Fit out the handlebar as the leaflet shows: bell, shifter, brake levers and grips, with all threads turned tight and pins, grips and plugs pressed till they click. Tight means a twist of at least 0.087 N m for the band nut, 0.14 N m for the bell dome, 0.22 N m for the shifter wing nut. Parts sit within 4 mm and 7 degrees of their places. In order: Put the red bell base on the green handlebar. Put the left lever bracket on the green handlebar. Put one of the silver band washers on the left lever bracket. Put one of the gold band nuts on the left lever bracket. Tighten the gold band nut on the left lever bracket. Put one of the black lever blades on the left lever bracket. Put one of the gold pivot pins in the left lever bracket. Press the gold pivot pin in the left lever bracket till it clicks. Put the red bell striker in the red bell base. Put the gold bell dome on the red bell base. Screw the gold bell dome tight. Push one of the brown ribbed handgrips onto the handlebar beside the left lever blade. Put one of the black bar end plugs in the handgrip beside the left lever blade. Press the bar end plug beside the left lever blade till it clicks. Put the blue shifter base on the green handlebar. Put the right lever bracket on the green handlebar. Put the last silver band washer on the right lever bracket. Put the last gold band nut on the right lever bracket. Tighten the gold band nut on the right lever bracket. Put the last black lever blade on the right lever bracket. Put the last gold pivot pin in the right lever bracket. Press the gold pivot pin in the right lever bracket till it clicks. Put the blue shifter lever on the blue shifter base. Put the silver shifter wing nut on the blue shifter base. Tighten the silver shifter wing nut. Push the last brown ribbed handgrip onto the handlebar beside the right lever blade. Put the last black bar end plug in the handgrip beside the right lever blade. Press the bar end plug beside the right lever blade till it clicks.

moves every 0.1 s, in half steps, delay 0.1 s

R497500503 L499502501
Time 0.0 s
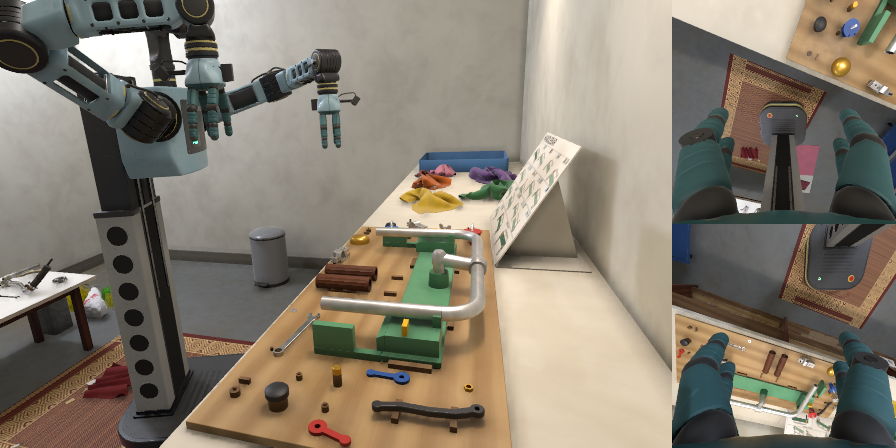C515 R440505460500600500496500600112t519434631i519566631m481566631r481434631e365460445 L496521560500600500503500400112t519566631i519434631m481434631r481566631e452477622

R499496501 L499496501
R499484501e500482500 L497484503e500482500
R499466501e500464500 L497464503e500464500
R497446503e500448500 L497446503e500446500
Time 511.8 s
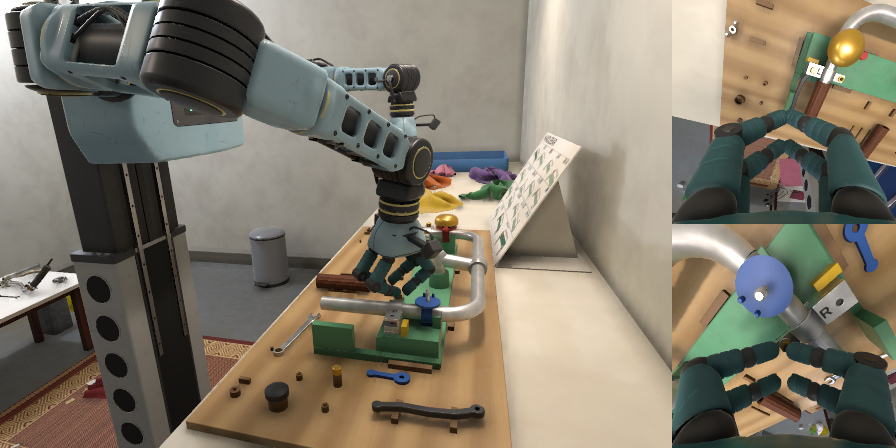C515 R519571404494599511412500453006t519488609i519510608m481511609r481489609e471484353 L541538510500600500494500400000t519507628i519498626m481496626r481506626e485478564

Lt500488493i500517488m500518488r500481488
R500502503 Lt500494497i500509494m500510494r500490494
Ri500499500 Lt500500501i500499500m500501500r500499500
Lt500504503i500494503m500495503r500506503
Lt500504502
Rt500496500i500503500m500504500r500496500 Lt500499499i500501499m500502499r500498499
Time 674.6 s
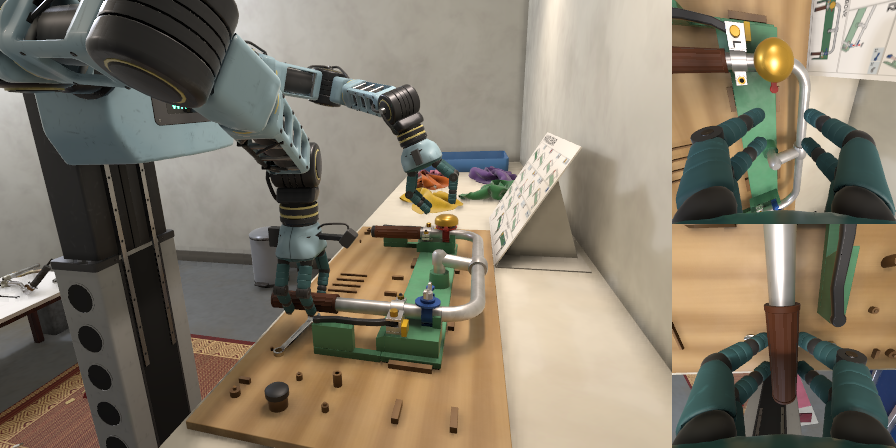C515 R483572405498600500467500405024t519479631i519519631m481520631r481480631e467481342 L553549468535593488588463470040t518528631i519472631m481472631r481528631e496485543

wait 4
R500500503t500504499i500493498m500494498r500507498
R501500501
R506502500
R510502499
R516502496
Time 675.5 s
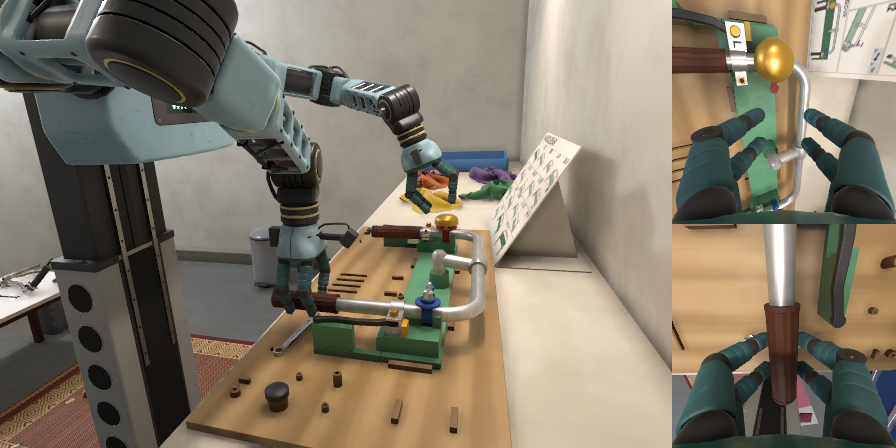C515 R484572405498600500467500405024t519479631i519519631m481520631r481480631e467481342 L553549468535593488588463470040t518528631i519472631m481472631r481528631e496485543

R523502495
R530502491
R537502490
R543500488
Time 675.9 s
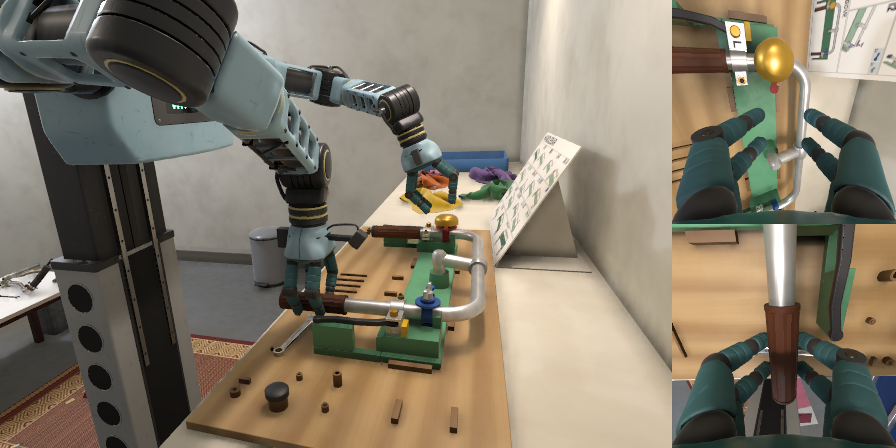C515 R487572404498600500467500405024t519479631i519519631m481520631r481480631e467481342 L553549468535593488588463470040t518528631i519472631m481472631r481528631e496485543

R546500488
R547500487
R544502486
R539502489e496492493
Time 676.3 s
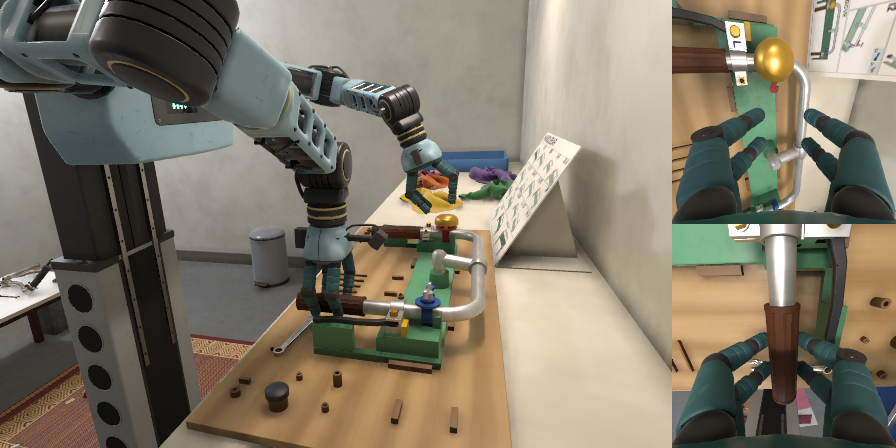C515 R495572401498600500467500405024t519479631i519519631m481520631r481480631e467481342 L553549468535593488588463470040t518528631i519472631m481472631r481528631e496485543

R532502490
R526500493
R522500494
R516500496
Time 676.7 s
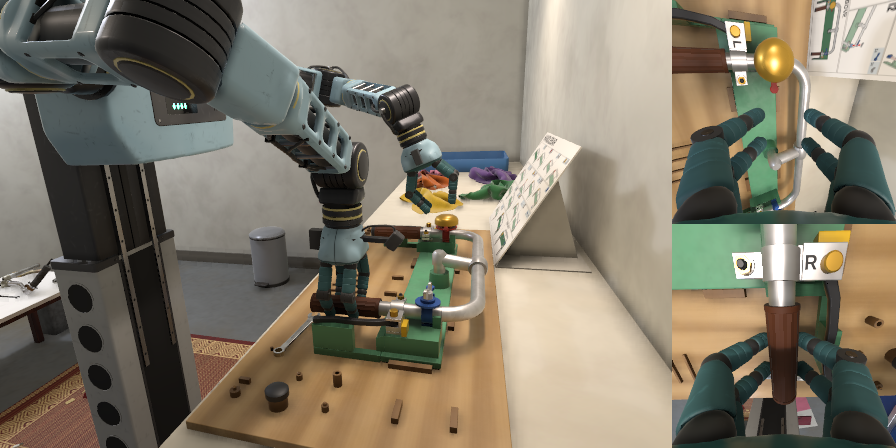C515 R500572400498600500467500405024t519479631i519519631m481520631r481480631e468480343 L553549468535593488588463470040t518528631i519472631m481472631r481528631e496485543

R511502498
hold
hold
hold
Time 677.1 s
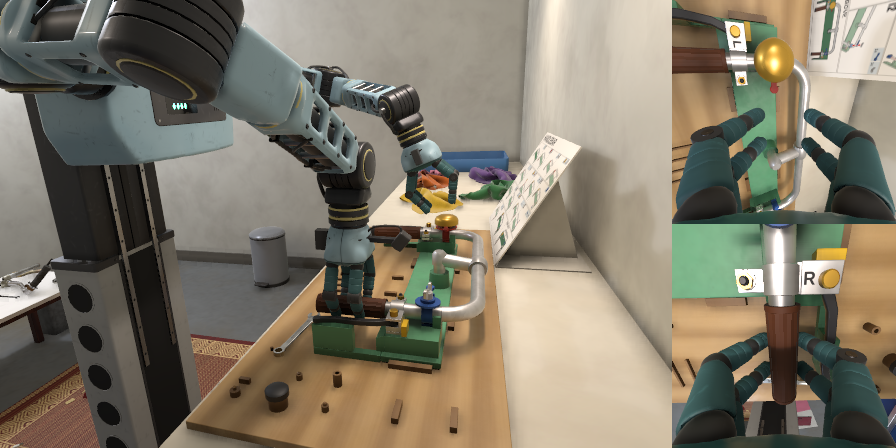C515 R502572399498600500467500405024t519479631i519519631m481520631r481480631e468480344 L553549468535593488588463470040t518528631i519472631m481472631r481528631e496485543

R500500503
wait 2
L499504487
L497508467
L494514435
L493518406
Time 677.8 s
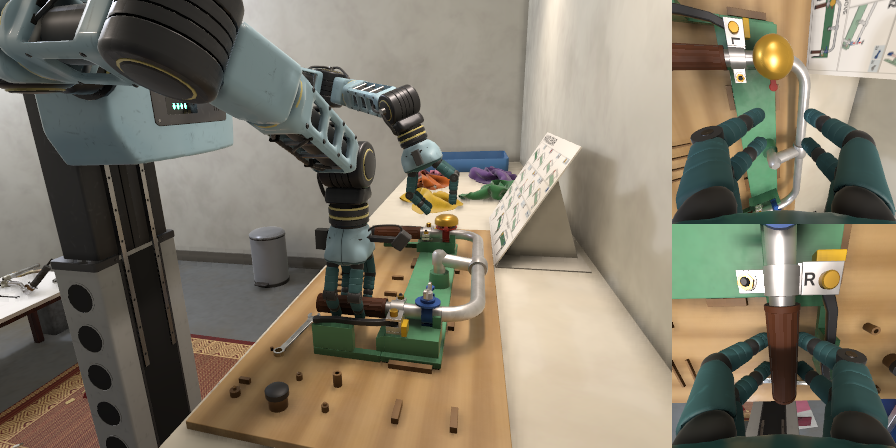C515 R502572399499600500467500405024t519479631i519519631m481520631r481480631e468480344 L553549467535593488588463470040t518528631i519472631m481472631r481528631e497485541

L493522382
L492522369e563530382
L491524362e558528371
L491524359e550526362
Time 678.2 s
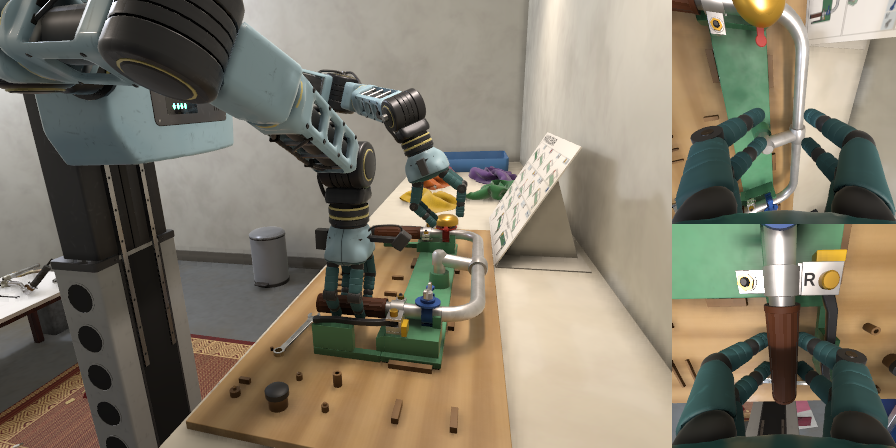C515 R502572399499600500467500405024t519479631i519519631m481520631r481480631e468480344 L552552450535593488588463470040t518528631i519472631m481472631r481528631e506490529

L491526362e539526359
L493528368e527524361
L499536390
L505546414
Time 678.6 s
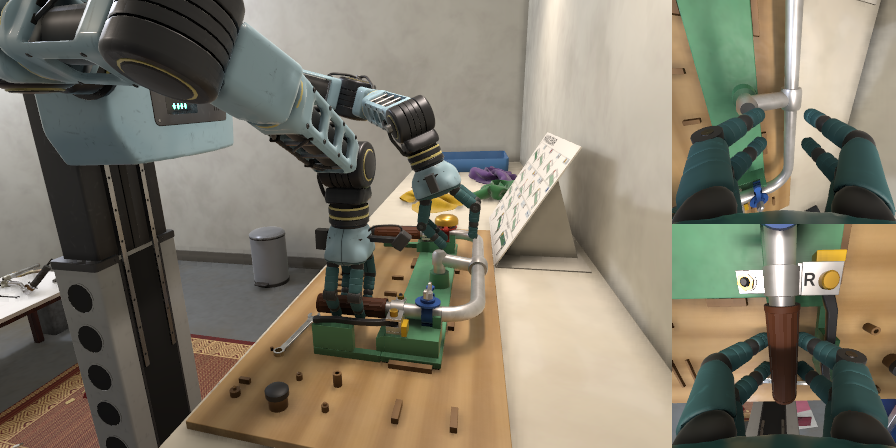C515 R502572399499600500467500405024t519479631i519519631m481520631r481480631e468480344 L552556428535593489588463470040t518528631i519472631m481472631r481528631e512494509

L512556445
L517560471
L518558487
L517550495
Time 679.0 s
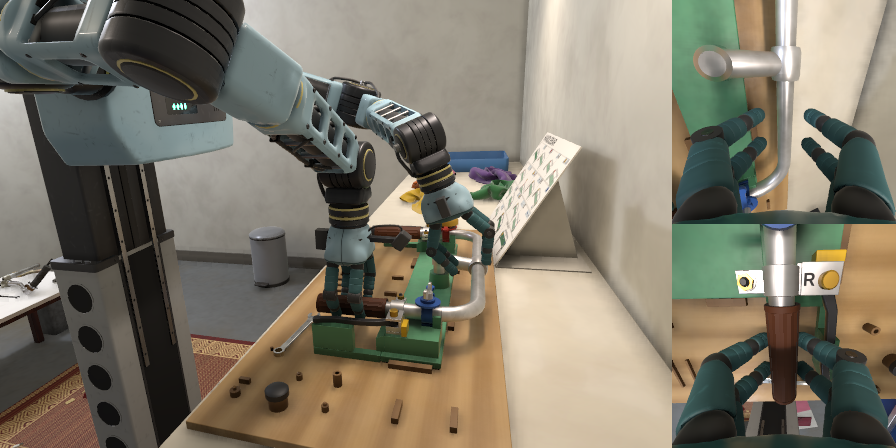C515 R502572399499600500467500405024t519479631i519519631m481520631r481480631e468480344 L553564416535593488588463470040t518528631i519472631m481472631r481528631e513498497

L513540499
L510528502
L504518502
hold
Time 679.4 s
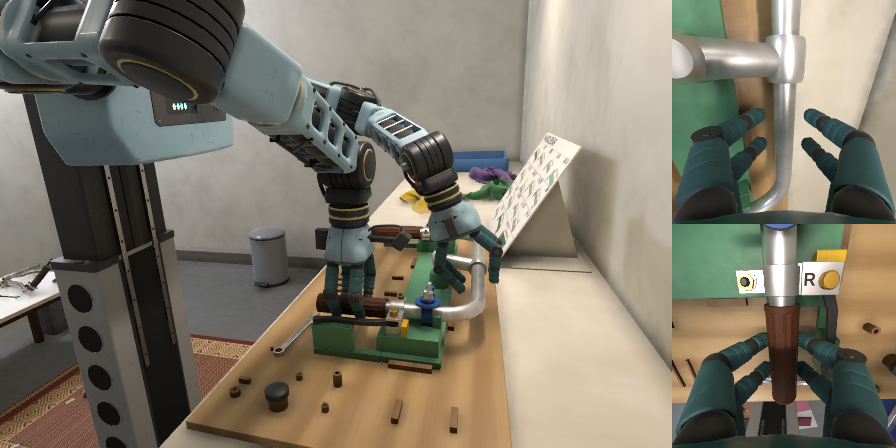C515 R502572399499600500467500405024t519479631i519519631m481520631r481480631e468480344 L556571415535593488588463470040t518528631i519472631m481472631r481528631e512501493

hold
hold
hold
Lt500489500i500511500m500512499r500488500
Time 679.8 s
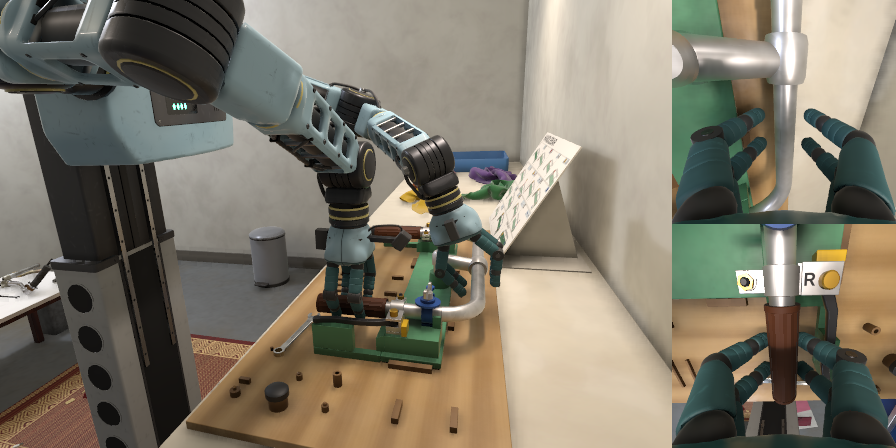C515 R502572399499600500467500405024t519479631i519519631m481520631r481480631e468480344 L556572414536593488588462470040t518528631i519472631m481472631r481528631e511501493

Lm500513499
Lt500488500i500511500m500512500r500488500
Lt500497499i500505499m500506499r500495499
Lt500489496i500517494m500517493r500483493
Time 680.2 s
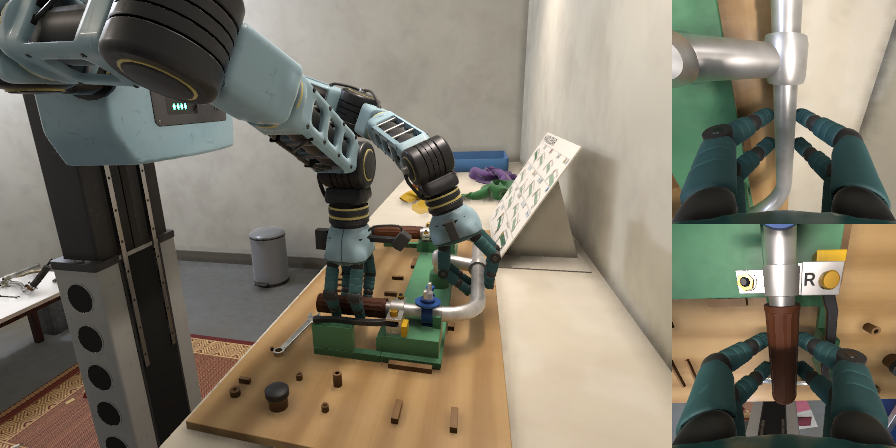C515 R502572399499600500467500405024t519479631i519519631m481520631r481480631e468480344 L556572414536593488588462470019t518517631i519482631m481483631r481518631e511501493

Lt500480490i500529484m500530483r500470484
Lt500476487i500535478m500536477r500465478
Lt500477488i500534479m500535478
hold
Lr500466480
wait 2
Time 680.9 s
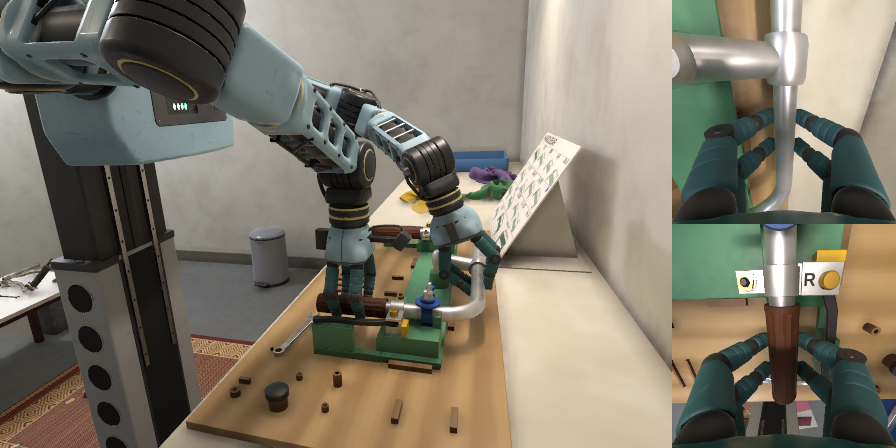C515 R502572399499600500467500405024t519479631i519519631m481520631r481480631e468480344 L556572414535593488588462470015t518516630i519485630m481485630r481516630e511501493

L498500504
L497502506
L497504506
hold
L496506504
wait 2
Rt500506498i500492498m500493498r500510497
Rt500511496i500485495m500486495r500516494
Rt500515495i500479492m500480492r500522491
hold
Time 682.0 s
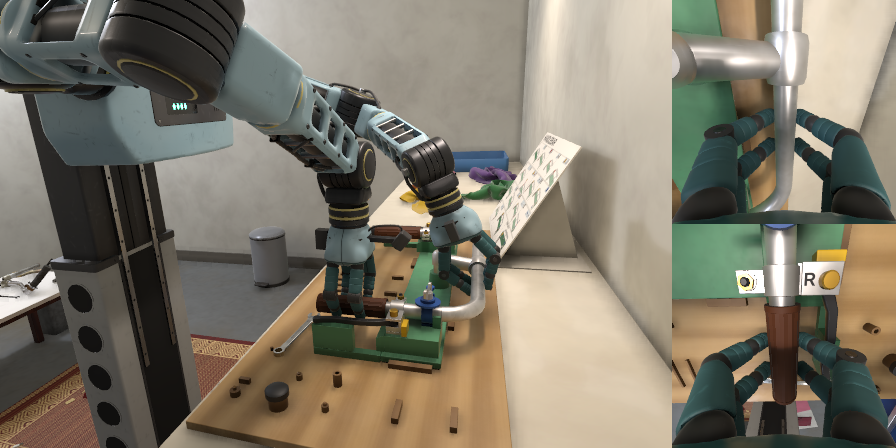C515 R502572399499600500467500405023t518480630i519519631m481520631r481481631e468480344 L556572414536593488588462470015t518516630i519485630m481485630r481516630e511501493

hold
R501500501t500513495
Rm500480492
R504502502
R507502499
R510502499
R511500498
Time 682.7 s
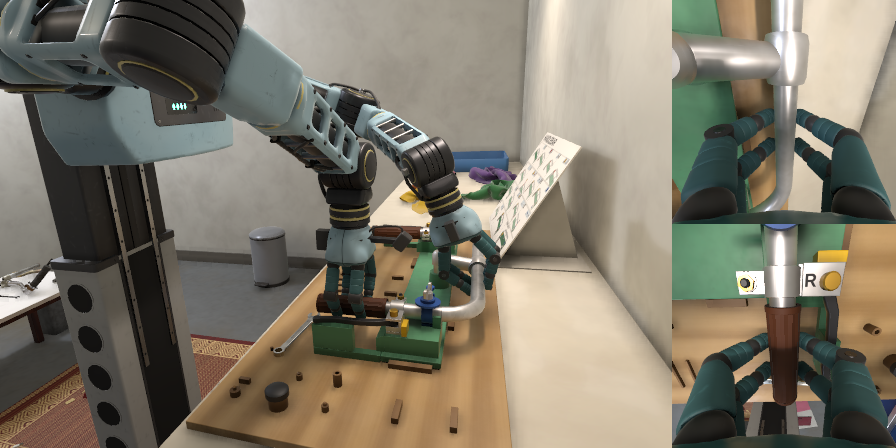C515 R502573399498600500467500405021t518481630i519518631m481519631r481481630e468481344 L556572414536593488588462470015t518516630i519485630m481485630r481516630e511501493

R513500496
R513500496
hold
R513500496500502497500
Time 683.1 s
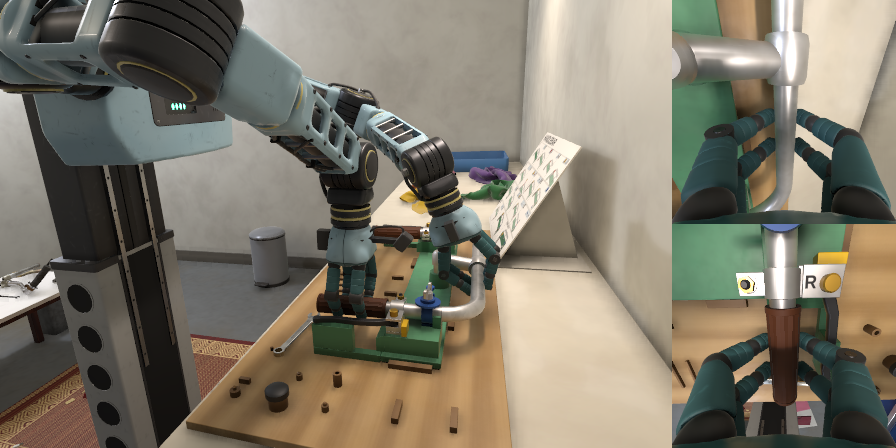C515 R502573399498600500468500405021t518481630i519518631m481519631r481481630e468481344 L556572414536592488587462470015t518516630i519485630m481485630r481516630e511501493

hold
L496504504
R510500499
hold
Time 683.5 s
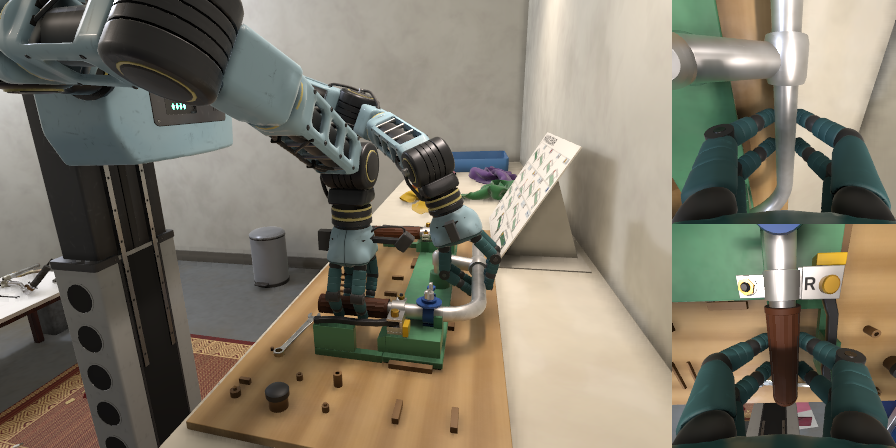C515 R503573399499600501467500406021t518481630i519518631m481519631r481482630e468481344 L556572415536592488588462470015t518516630i519485630m481485630r481516630e511501493

Lt500478489i500532480r500465478
R508500500
R510500499
hold
R513500499
hold
R513500499
hold
L494504503
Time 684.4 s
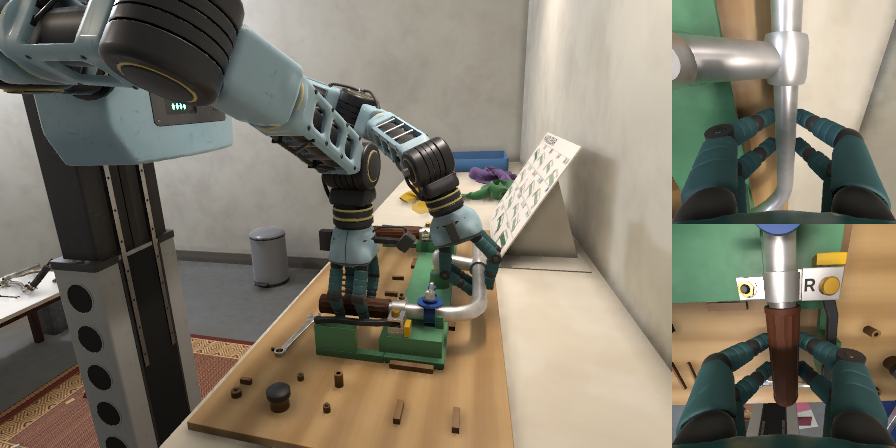C515 R504573398498600501467500406021t518481630i519518631m481520631r481482630e468481344 L557572415536592488588462470015t518516630i519485630m481486630r481517630e511501493

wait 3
R513500499
hold
R513500499
hold
hold
R510500499t501510497i500483493m500483493r500515494
R506500500t501508498i500486495m500486495r500512496
R503500503t501506498i500488496m500488496r500510497
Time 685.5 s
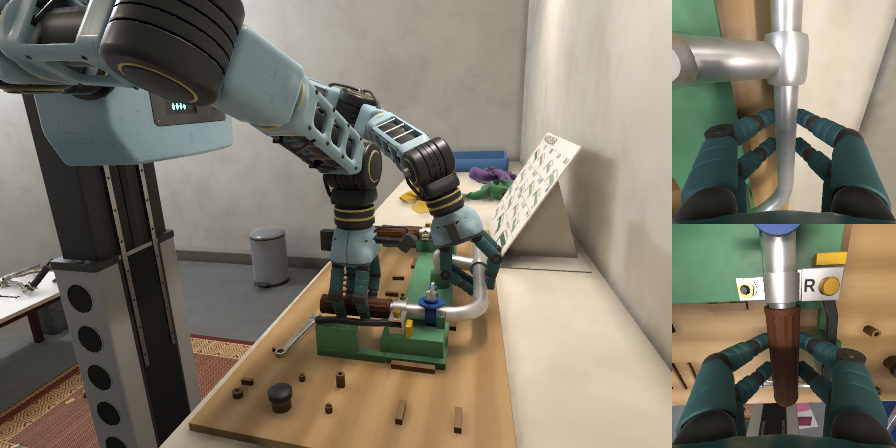C515 R504573398498600501467500406021t518481630i519519631m481520631r481482630e468481344 L557572415536592488588462470015t518517630i519486630m481486630r481517630e511501493

R500500503t500506499i500490497m500489497r500509498
R497500503t500505499i500491497m500490497r500508498
R496500504m500491497r500507498
Rt500505499i500492498m500492498
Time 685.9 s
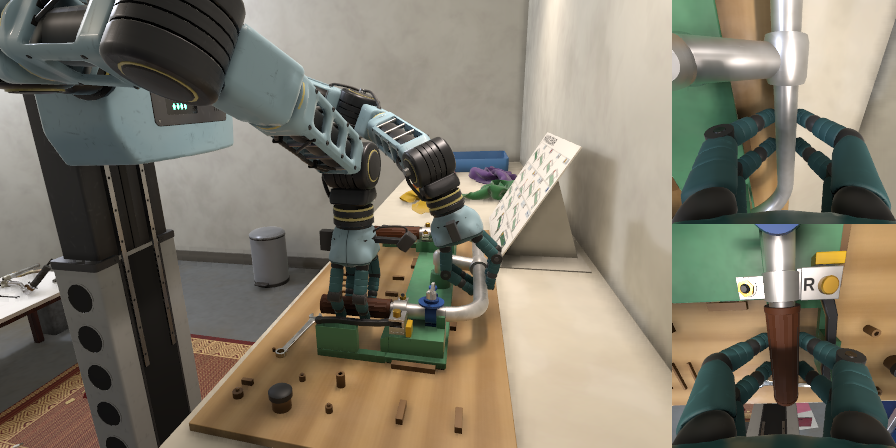C515 R504573398499600501467500406023t518480631i519519631m481520631r481481631e468481344 L557572415536592488588462470015t518516630i519485630m481486630r481517630e511501493

R494500505t500504499r500506498
R493500507i500493498
R490502507m500492498
R490502507
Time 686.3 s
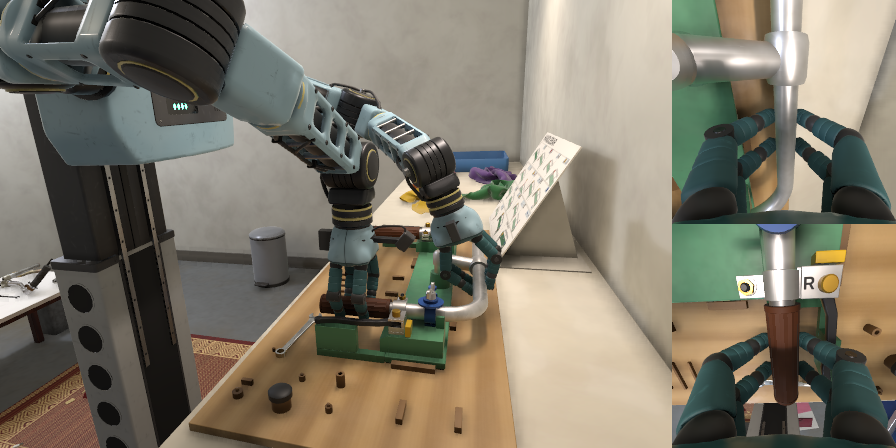C515 R503572399499600501467500406023t518480631i519519631m481521631r481481631e468481344 L557572415536592488588462470015t518516630i519485630m481486630r481517630e511501493

Rm500493498
R491502505
hold
Rr500506498
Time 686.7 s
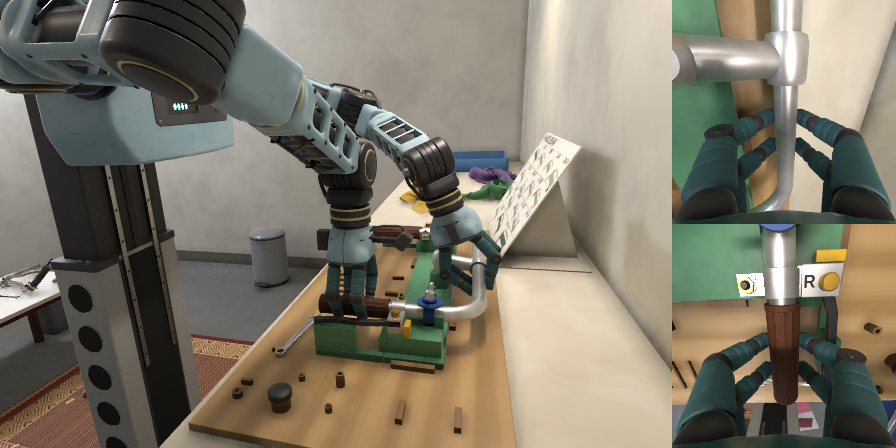C515 R503573399499600500467500406023t518480631i519519631m481521631r481481631e468481344 L556572415536593488588462470015t518516630i519485630m481486630r481516630e511501493

Li500531481m500533479r500465477
Ri500493498
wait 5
Rt500502499i500497499m500497499r500503499
Rt500499500i500500499m500501500r500501500
Rt500498500i500502500m500502500r500498500
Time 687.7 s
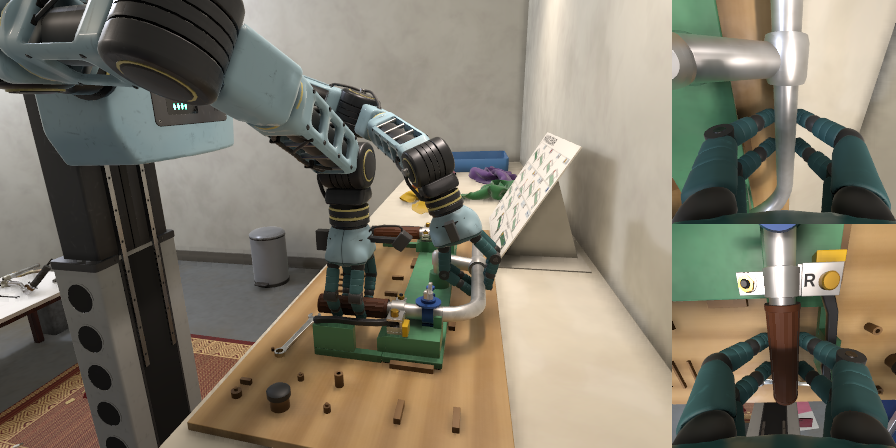C515 R502573399499600501467500406024t518480631i519520631m481521631r481481631e468481344 L556572415536593488588462470015t518516630i519485630m481486630r481516630e511501493

Rt500496500i500504500m500504500r500496500
Rt500496500i500504500m500504500r500495500
Ri500505500
Rt500498500i500503500r500497500
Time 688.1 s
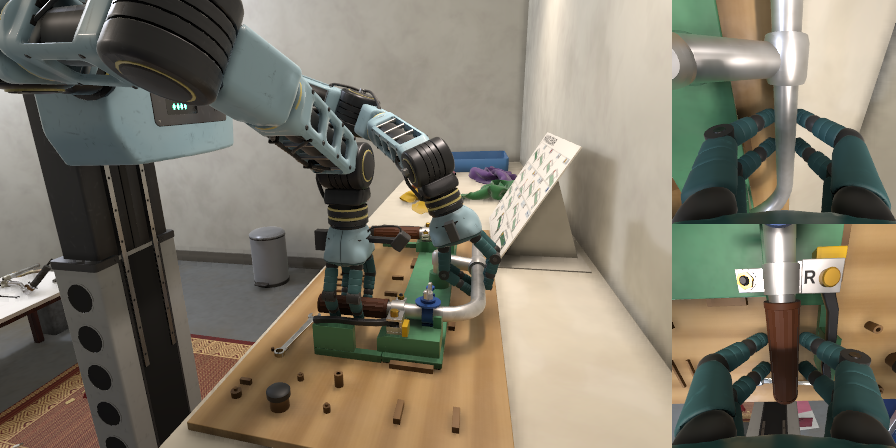C515 R502573399499600501467500406032t518476631i519524631m481525631r481477631e468481344 L556572415536593488588462470015t518516630i519485630m481486630r481516630e511501493

hold
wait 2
R500490503
R500480503
R500462503
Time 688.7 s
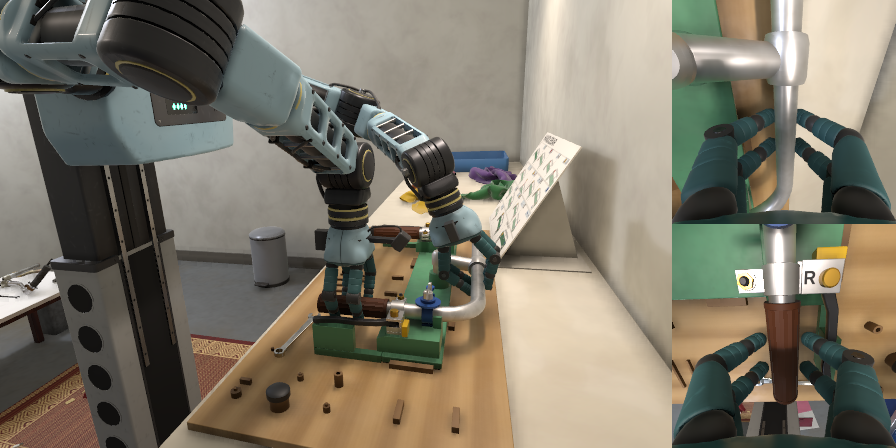C515 R502572399499600501467500406036t518474631i519526631m481526631r481474631e468481344 L556572415536593488588462470015t518516630i519485630m481486630r481516630e511501493

R497450503
R498450504
R497458503
R500474503
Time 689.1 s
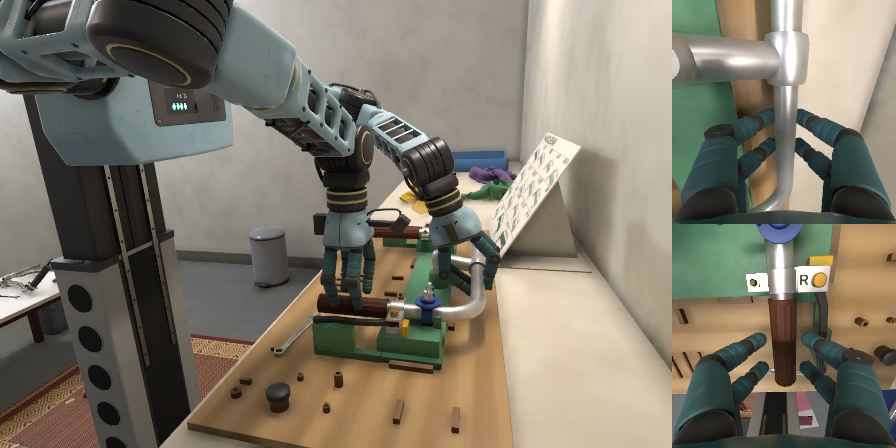C515 R502565399499600501467500406036t518474631i519526631m481526631r481474631e467477342 L556572415536593488588462470015t518516630i519485630m481486630r481516630e511501493

hold
hold
hold
hold
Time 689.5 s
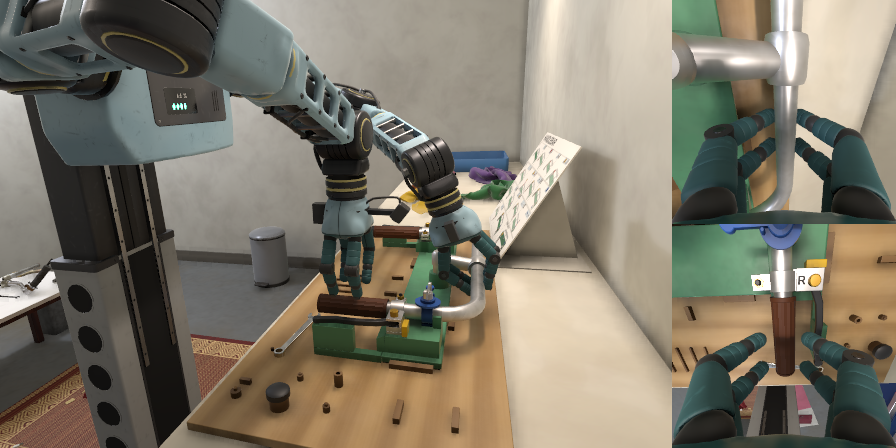C515 R502562399499600501467500406036t518474631i519526631m481526631r481474631e467475341 L556572415536593488588462470015t518516630i519485630m481486630r481516630e511501493

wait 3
R491498490498492504500t500498500i500502500m500502500r500498500
R480494475495484507500
R460488447495470513500r500498500
R442484425493456520500
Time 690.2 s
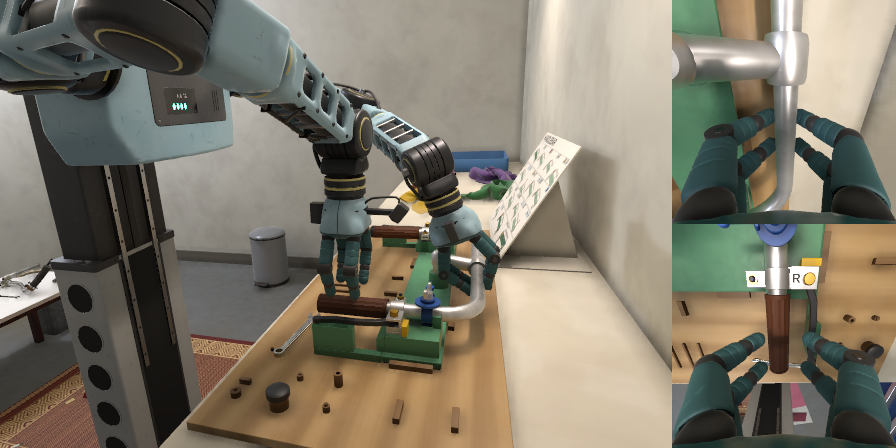C515 R500561397497600499472498404039t518473631i519527631m481527631r481473631e466475340 L556572415536593488588462470015t518516630i519485630m481486630r481516630e511501493

R426484405493444525500e439474439
R417488394493438531500
R412498388496434534500
R410510387497434535500
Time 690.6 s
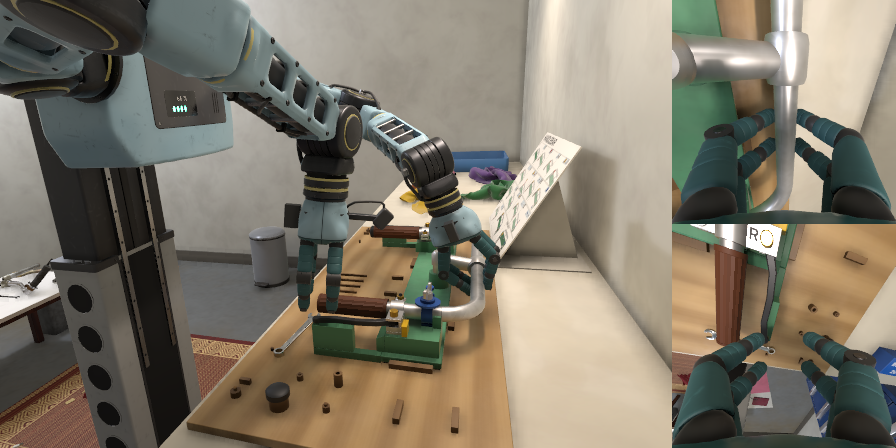C515 R489559381486599493501493400039t518472631i519528631m481528631r481472631e458471332 L556572415536593488588462470015t518516630i519485630m481486630r481516630e511502493

R414526391500438535500
R422538400501444534500e434528455
R437538419502454528500
R452532441500466521500
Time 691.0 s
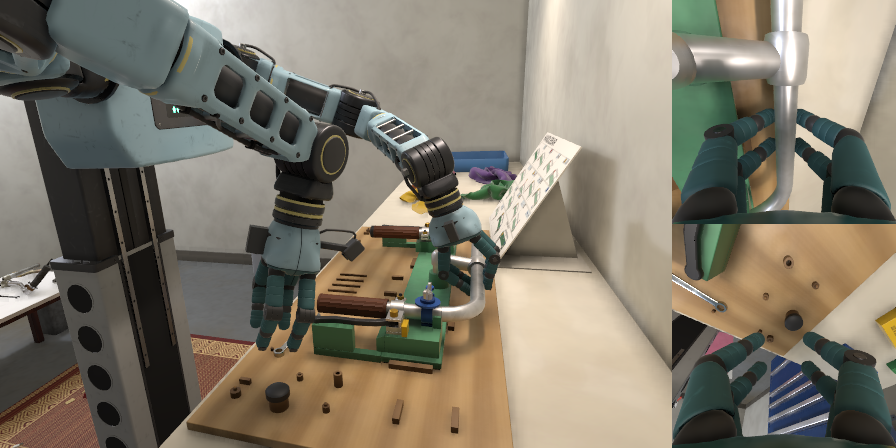C515 R476563364472595486535497406039t518472631i519528631m481528631r481472631e448472325 L556572415536593488588462470015t518516630i519485630m481486630r481516630e511502493

R470522465499480514500
hold
hold
hold
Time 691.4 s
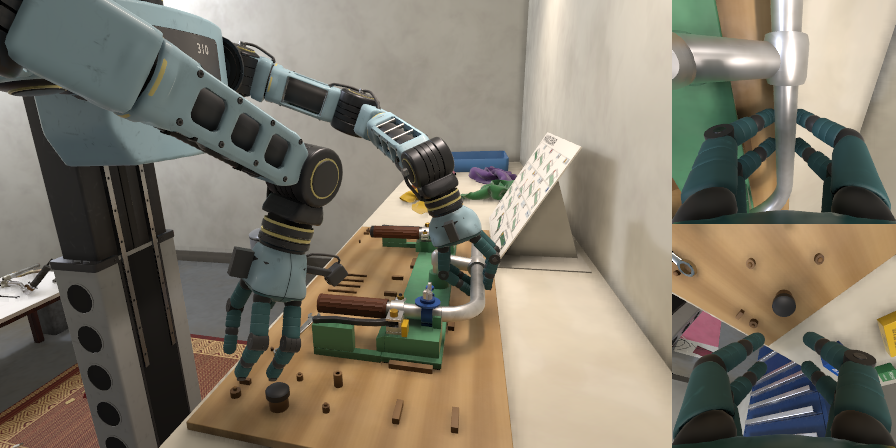C515 R471566357467593483545500411039t518472631i519528631m481528631r481472631e444475322 L556572415536593488588462470015t518516630i519485630m481486630r481516630e511501493

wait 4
Lt500479490m500534478
hold
hold
R503504506495500510500
R507506507489500521500
R514512509478500542500
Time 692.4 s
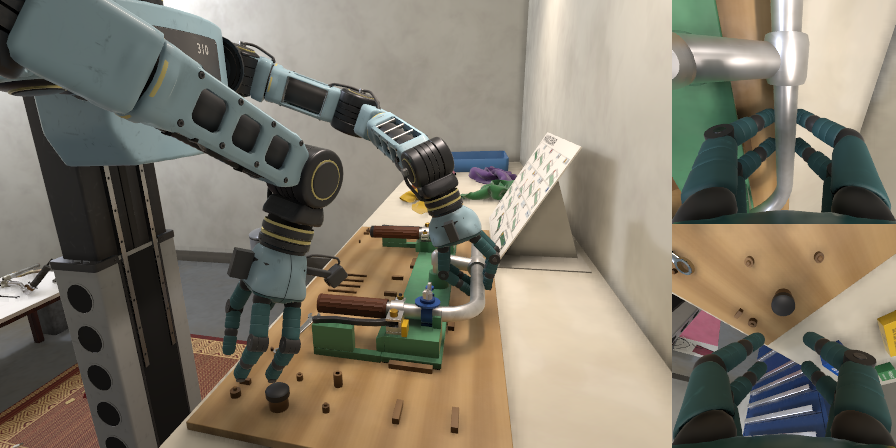C515 R471566357465592482545500411039t518472631i519528631m481528631r481472631e445475323 L556572415536593488588462470015t518516630i519485630m481486630r481516630e511501493

R522518512470500560500
R526524517464500571500
R527526521463500572500
R522528521470500560500
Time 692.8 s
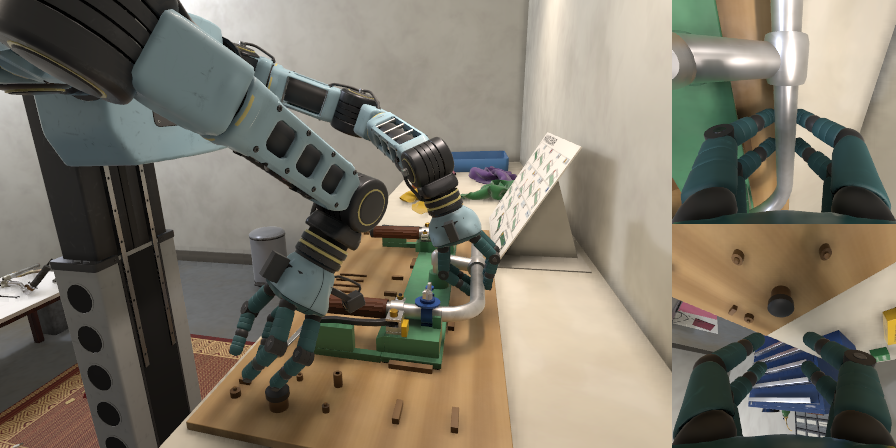C515 R473568358442576471545500411039t518472631i519528631m481528631r481472631e460481334 L556572415536593488588462470015t518516630i519485630m481486630r481516630e511501493

R516530518477498543500
R508532512488498525500
R503530506
R500526503
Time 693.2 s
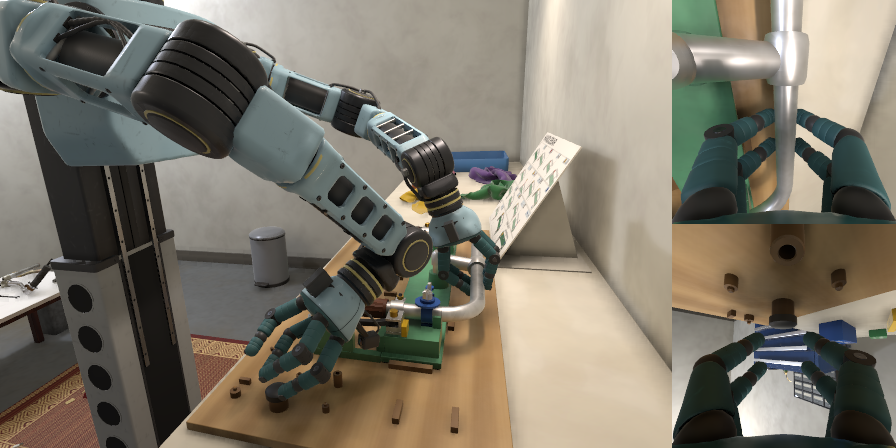C515 R476572360423551462545501411039t518472631i519528631m481528631r481472631e470493352 L556572415536593488588462470015t518516630i519485630m481486630r481516630e511501493

R499520501
hold
hold
hold
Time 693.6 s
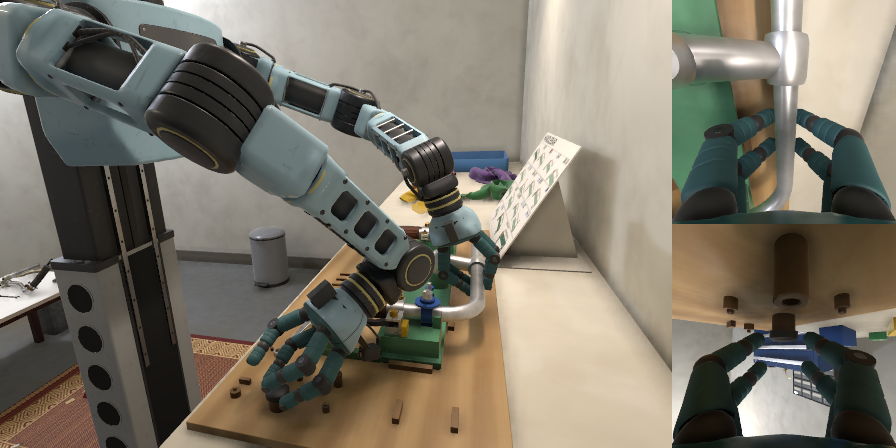C515 R476575360423550461546501411039t518472631i519528631m481528631r481472631e471496354 L556572415536593488588462470015t518516630i519485630m481486630r481516630e511501493

hold
Rt500505500i500495500m500495500r500505500
hold
Ri500495500m500495500
Rt500504500i500495500m500495500r500504500
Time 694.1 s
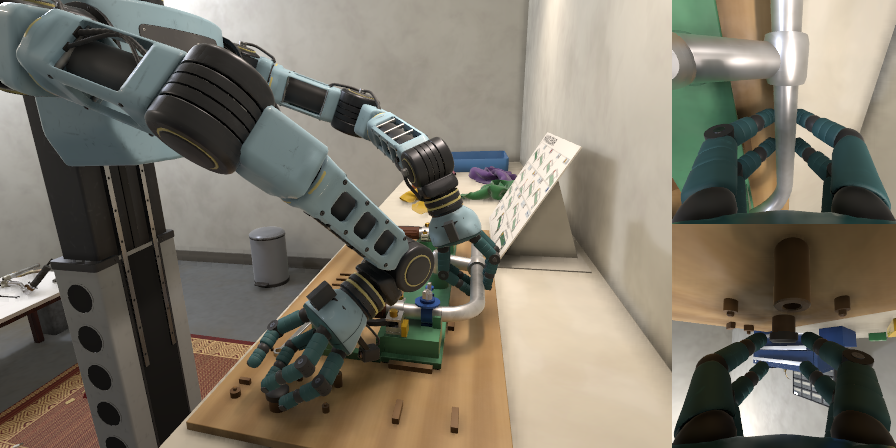C515 R476576360423550461546501411033t518476631i519525631m481525631r481475631e470496354 L556572415536593488588462470015t518516630i519485630m481486630r481516630e511501493

Rt500503499i500494498m500494498r500505499
Rt500514496i500479492m500479492r500521493
Rt500523490i500465482m500467482r500534483
Rt500525489i500464480m500469482r500531482
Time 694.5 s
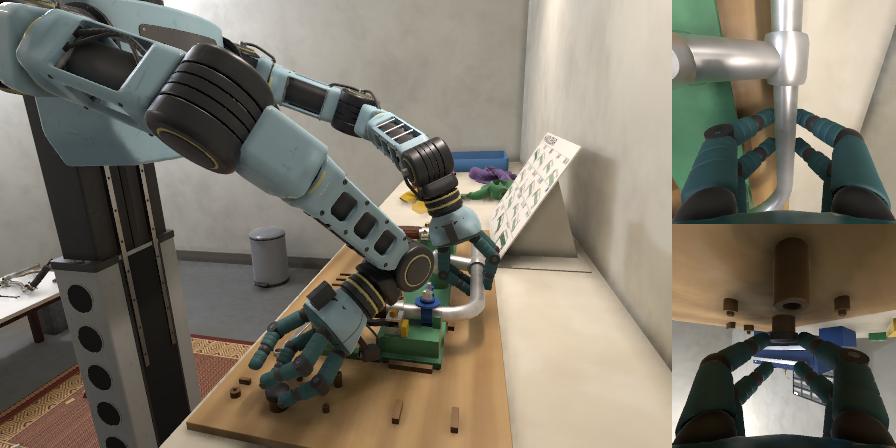C515 R476576360423550461546501411025t518479630i519520630m481515629r481483629e470496354 L556572415536593488588462470015t518516630i519485630m481486630r481516630e511501493

Rt500522491i500467484m500484492r500516491
Rt500516494i500475489m500492497r500509496
Rt500512497i500480493m500496500r500504499
Rt500509498i500484495m500500501r500500501
Rt500507499i500488497m500503502r500497502
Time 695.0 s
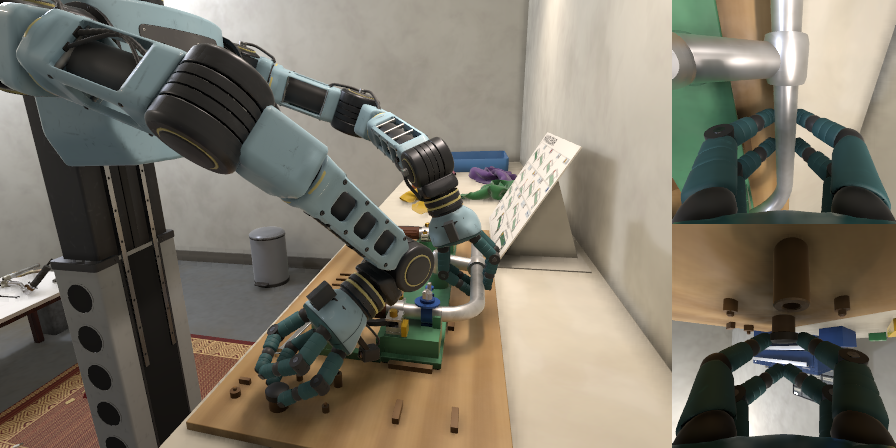C515 R476576360423550461546501411024t518480630i519520631m481505626r481493626e470496354 L556572415536593488588462470015t518516630i519485630m481486630r481516630e511501493

R500500503t500505499i500492498m500507502r500494502
R500498503t500504499i500493498m500508502r500493502
R500494503t500503499i500495499m500507502r500493502
R500486503m500505502r500494502
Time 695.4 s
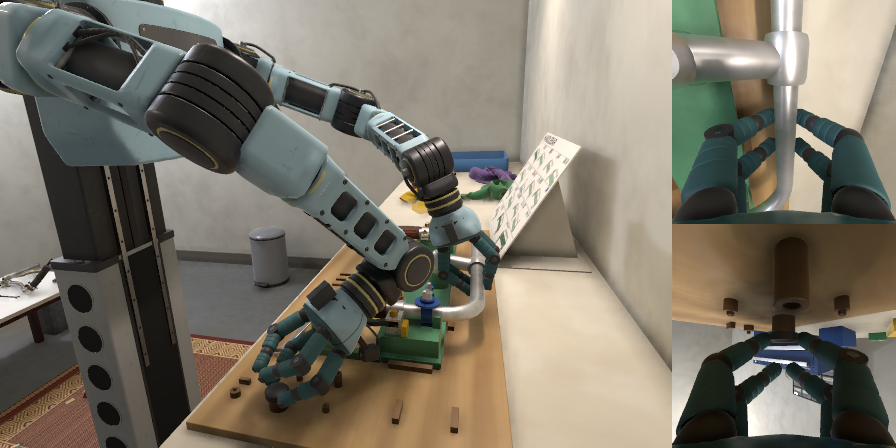C515 R476576360423550461546501411025t518479631i519521631m481511628r481488629e470496354 L556572415536593488588462470015t518516630i519485630m481486630r481516630e511501493

R500478503499500499500t500503499i500496499m500504501
R500468508499502493500
R499458517498502486500i500494499m500500501r500499500
R498444534494506467500t500505499i500491498m500497499r500503499
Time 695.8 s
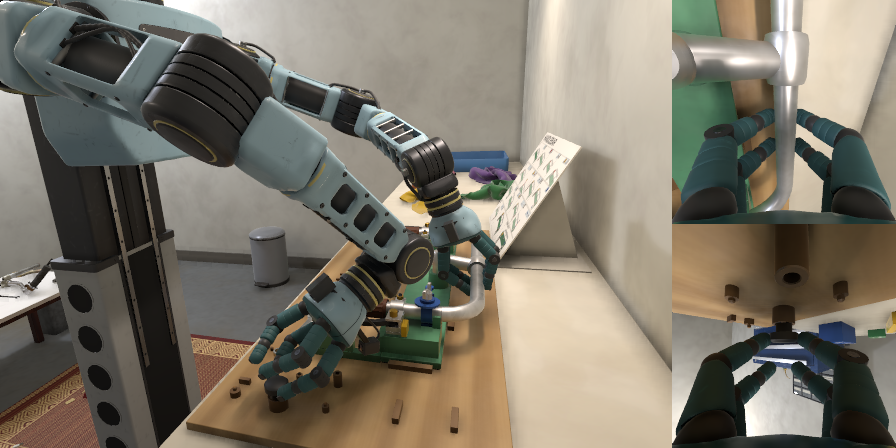C515 R476573360423551461546500411026t518479631i519521631m481516630r481483630e471494353 L556572415536593488588462470015t518516630i519485630m481486630r481516630e511501493

R498430554492510447500t500506498i500489497m500495498r500505498
R497422573493516428500t500506499i500490497m500496499
R496422588494522413500t500505499i500492498m500499500r500501500
R496438596499526404500t500504499i500493498m500502501r500498501
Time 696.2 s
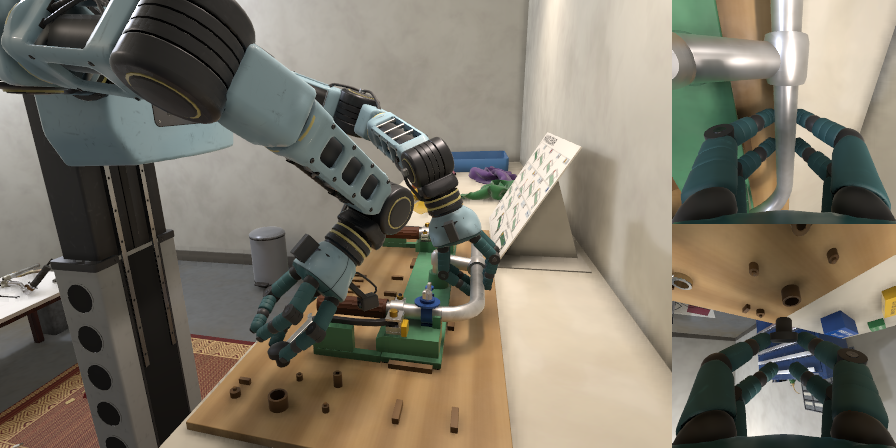C515 R476563367437567461541486410025t518480631i519521631m481513629r481486629e469482345 L556572415536593488588462470015t518516630i519485630m481486630r481516630e511501493

R495456602500530400500t500503499i500495498m500503501r500497501
R495474605507534398500m500504501r500496501
R495488605513536399500t500502500i500496499
R495498605519536399500
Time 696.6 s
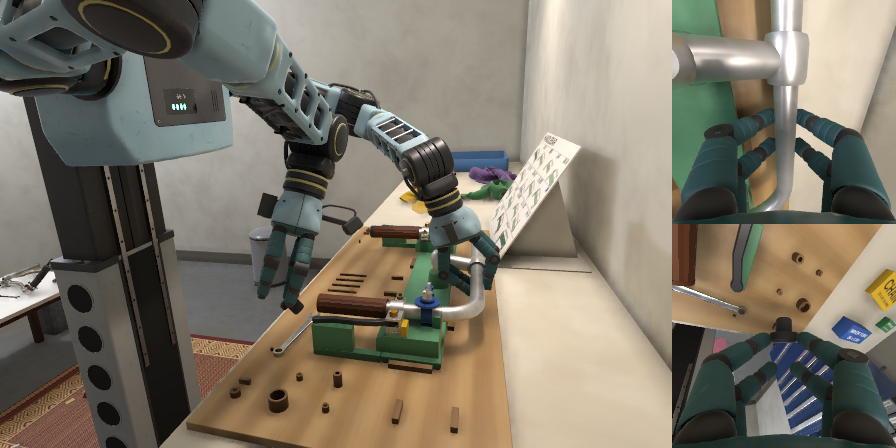C515 R477555382475591467515470406026t518479631i519521631m481515630r481484630e465471339 L556572415536593488588462470015t518516630i519485630m481486630r481516630e511501493

R495506602523534403500t500504499i500494499m500499500r500501500
R496524593525530412500
R495546583526526425500m500499500r500501500
R496574566522520442500t500503499i500495498m500501500r500499500
